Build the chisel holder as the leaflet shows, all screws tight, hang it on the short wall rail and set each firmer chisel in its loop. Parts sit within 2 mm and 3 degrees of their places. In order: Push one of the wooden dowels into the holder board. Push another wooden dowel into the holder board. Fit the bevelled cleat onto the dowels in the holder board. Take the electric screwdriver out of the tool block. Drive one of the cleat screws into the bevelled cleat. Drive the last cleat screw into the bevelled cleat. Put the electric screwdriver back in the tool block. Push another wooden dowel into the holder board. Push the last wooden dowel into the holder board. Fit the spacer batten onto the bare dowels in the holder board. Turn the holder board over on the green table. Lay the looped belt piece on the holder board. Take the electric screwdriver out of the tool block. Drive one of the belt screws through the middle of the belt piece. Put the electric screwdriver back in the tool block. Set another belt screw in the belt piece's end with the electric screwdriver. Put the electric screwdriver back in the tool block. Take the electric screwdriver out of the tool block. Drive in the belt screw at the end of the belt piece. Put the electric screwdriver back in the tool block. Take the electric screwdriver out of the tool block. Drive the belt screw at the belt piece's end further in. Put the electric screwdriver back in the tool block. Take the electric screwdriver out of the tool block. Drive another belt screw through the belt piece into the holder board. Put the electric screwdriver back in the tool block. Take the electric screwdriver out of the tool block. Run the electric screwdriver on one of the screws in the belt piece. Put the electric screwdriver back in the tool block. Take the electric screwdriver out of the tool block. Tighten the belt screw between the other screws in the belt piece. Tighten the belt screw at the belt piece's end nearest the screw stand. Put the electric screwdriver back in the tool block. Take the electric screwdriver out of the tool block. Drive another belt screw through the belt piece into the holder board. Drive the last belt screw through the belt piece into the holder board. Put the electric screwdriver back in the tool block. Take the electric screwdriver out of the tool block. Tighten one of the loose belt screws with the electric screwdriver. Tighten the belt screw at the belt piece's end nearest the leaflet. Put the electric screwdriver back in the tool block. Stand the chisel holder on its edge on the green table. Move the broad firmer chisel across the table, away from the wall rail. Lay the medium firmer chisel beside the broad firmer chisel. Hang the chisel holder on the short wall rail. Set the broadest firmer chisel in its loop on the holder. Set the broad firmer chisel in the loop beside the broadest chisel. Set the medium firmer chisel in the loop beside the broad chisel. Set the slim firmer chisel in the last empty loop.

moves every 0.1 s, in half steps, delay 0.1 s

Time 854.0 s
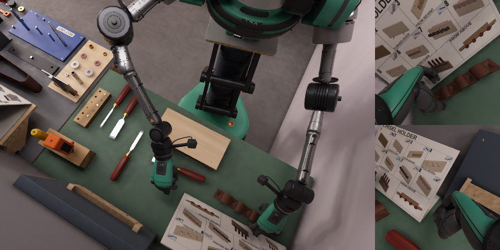C570 R502701264528592473476479405000t521544581i517547624m506544574r490540566l478538560e458628370 L577716239500600500552500585054t515488624i524419625m506419625r490460566l479461559e624662335

L500520500
hold
Lm500498500
hold
hold
Lt500495500i500505500m500504500
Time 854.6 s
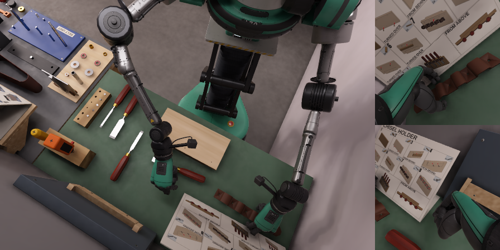C570 R502701264528592473476479405000t521544581i517547624m506544574r490540566l478538560e458628370 L577722239500600500552500585054t515488624i524419625m506420625r490460566l479461559e622663336

hold
Lt500495500i500505500m500505500
Lt500496500i500505500m500504500
Lt500496500i500505500m500504500
Lt500496500i500505500m500504500
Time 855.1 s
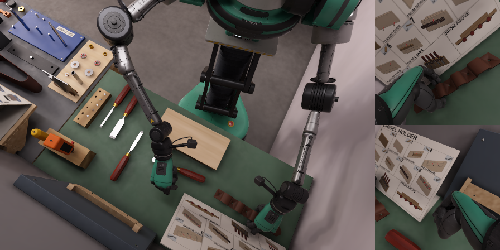C570 R502701264528592473476479405000t521544581i517547624m506544574r490540566l478538560e458628370 L577722238500600500552500585041t515482624i524426625m506426625r490460566l479461559e622663335

Lt500496500i500505500m500504500
Lt500496500i500505500m500504500
Lt499500500i500501500m501500500
Lt500495499i500502499m500501499r500500499
Lt501490498i499504499m500503499r500500497l500500497
hold
